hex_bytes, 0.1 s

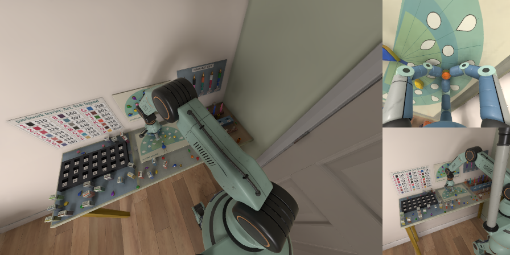R -234 725 463, 0 100 0, -47 0 88, 18, tips 0 -17 132, 15 8 132, -15 8 132. Base. Camera 1532, 0 81 59, 100 0 0

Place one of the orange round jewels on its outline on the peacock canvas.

8007FF7BC800800800DE0800800800800800800800800800800800800
